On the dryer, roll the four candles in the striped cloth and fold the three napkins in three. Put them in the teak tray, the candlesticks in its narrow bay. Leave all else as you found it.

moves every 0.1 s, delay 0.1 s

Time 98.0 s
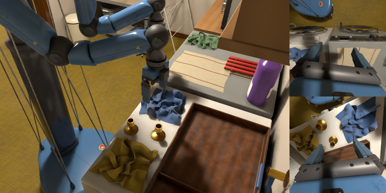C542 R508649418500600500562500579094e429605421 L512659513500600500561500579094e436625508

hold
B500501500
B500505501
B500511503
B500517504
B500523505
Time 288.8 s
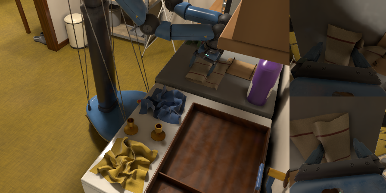C542 R570685506478597511414476545094e504626515 L584685534479597511586524455094e539626582

R493500503 L493501503
R493501504 L493501504
R493500504 L493500504
R493500503 L494500503
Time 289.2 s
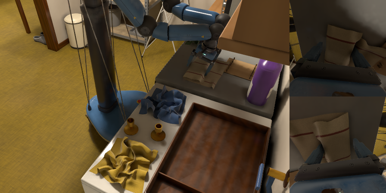C542 R567685508479597511414476545094e501628516 L582685535479597511586524455094e536628584

R494500502 L495500503
R496500502 L496499502
L497500501
R499500501
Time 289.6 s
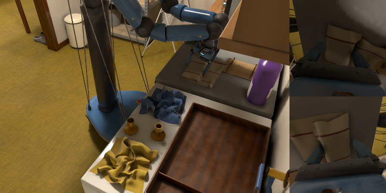C542 R565685509479597511414476545094e499630516 L579685536479597511586524455094e534630585

hold
hold
hold
R498500501 L498500502
R495500502 L495500503
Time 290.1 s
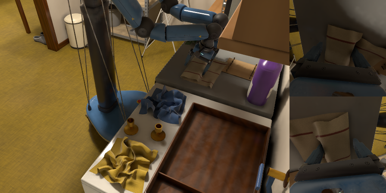C542 R565685509478597511414476545094e499630516 L579686536479597511586524455094e534630585

R493500503 L493500503
R492499504500500499500 L492499504499500499500
R491500505 L491499505
R490500505 L490500505
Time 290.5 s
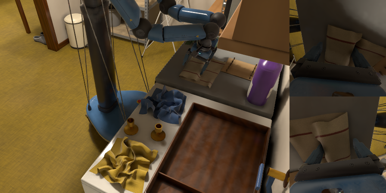C542 R562686511479597511414476545094e496632517 L576686538480597510586523455094e531632587

R490499505499500499500 L490500505
R490500505 L490501505500500500500
R490500505 L490500505500500499500
R490500505500500499500 L490500505499500499500
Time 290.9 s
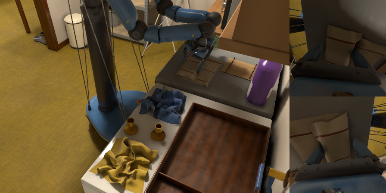C542 R557686513480597510414478545094e491635519 L572686540480597510587522455094e528635590

R490500506 L490500505499500499500
R490501506499500499500 L490501505500500499500
R492501504499500499500 L491501505500500499500
R493501503 L493500504499500499500
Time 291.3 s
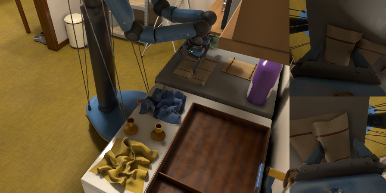C542 R553686515482598509413480545094e486638520 L568686542482598509587520455094e523638594

R495500503500500499500 L495500503499500499500
R496500502 L496501502
R498500501
hold
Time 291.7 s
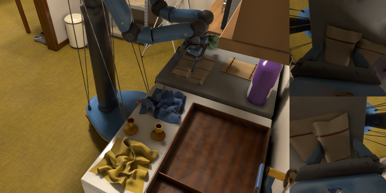C542 R551686516483598509413481545094e483639521 L566686544483598508587519455094e521639596

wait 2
R499500501499500499500 L499500501500500499500
R498500501499500498500 L498500501499500498500
R497501501498500497500 L497501501498500497500
R496501502498500496500 L496501502498500496500
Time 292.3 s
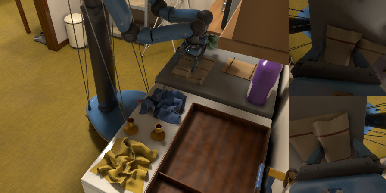C542 R551686516485598508413482546094e481640521 L565686544485599508587517455094e520640597

R496501503498500495500 L496501502498500495500
R496501502497500495500 L496501502497500495500
R496502502497500495500 L496501502497500495500
R496502502498500495500 L496502503498500495500
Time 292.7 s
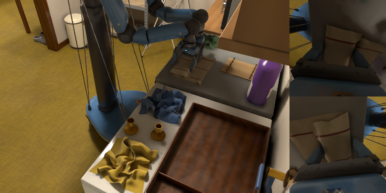C542 R549687517491600505412490546094e476642522 L564687544491600504588509454094e516642600

R496501502498500495500 L496502502498500495500
R496501502498500496500 L497501501498500496500
R497501501498500497500 L498501501498500497500
L498501501
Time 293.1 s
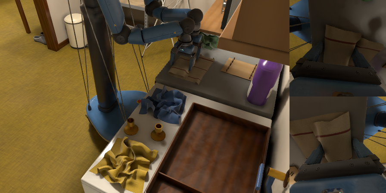C542 R548688518499600501411498546094e470643524 L562688545499600501589502454094e512643604

hold
hold
hold
hold
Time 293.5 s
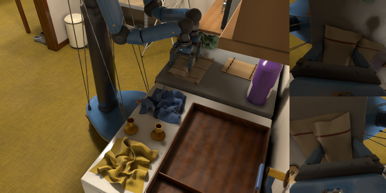C542 R547688518500600500411500546094e469644524 L562688545500600500589500454094e510644605

hold
R500500501500500500496 L500500500500500500496
hold
R500501500
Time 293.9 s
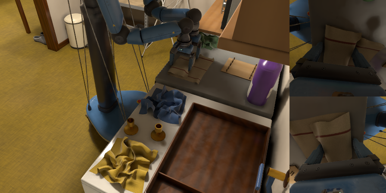C542 R547688518500600500411500546094e469644524 L562688545500600500589500454094e511644605

hold
hold
R499499500500500500496 L500500500500500500496
hold
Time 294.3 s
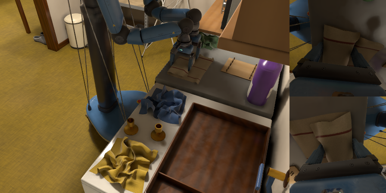C542 R548688518500600500411500546090e469644524 L562688545500600500589500454090e511644605

R500500500500500500496 L499500501500500500496
hold
R500500500500500500496 L500500500500500500496
hold
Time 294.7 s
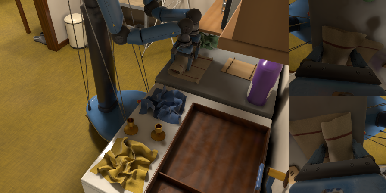C542 R547688518500600500411500546082e469644524 L562688546500600500589500454083e510644605

R500499500500500500497 L500500500500500500497
hold
hold
hold
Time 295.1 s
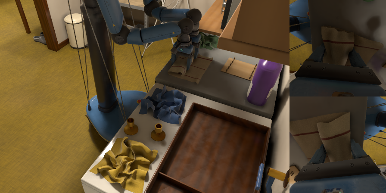C542 R547688518500600500411500546075e469644524 L562688546500600500589500454076e510644605

R500501500 L500500500
L500501500
hold
R500501500 L500501500
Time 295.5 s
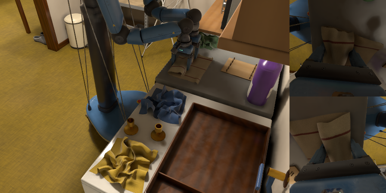C542 R547688518500600500411500546075e469644524 L562688546500600500589500454076e510644605

hold
hold
hold
hold
R499500500500500499497 L500500500500500500497
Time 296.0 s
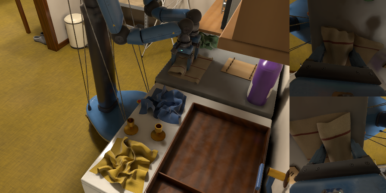C542 R547689518500600500411500546075e469644524 L562689546500600500589500454076e510644605

hold
R500500500500500500500
L500500500500499499497
R500500500500500500497
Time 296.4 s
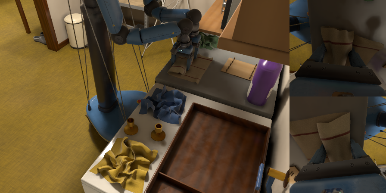C542 R547689518500600500411500546072e469644524 L562689546500600500589500454070e510644605

R500500501500500500497 L499500500500500500497
hold
R500500500500500500497 L500500500500500500497
hold
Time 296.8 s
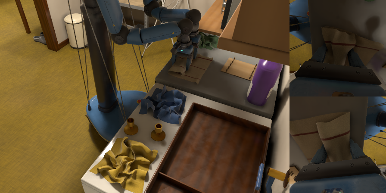C542 R547689518500600500411500546066e469644524 L562689545500600500589500454064e510644605

R500500500500500500497 L500500500500500500497
hold
R500499500500500500497 L500500500500500500497
hold
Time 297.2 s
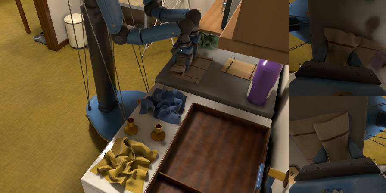C542 R547689518500600500411500546060e469644524 L562689546500600500589500454059e510644605

R500500500500500500497 L500499500500500500497
hold
R500500500500500500497 L500500500500500500497
hold
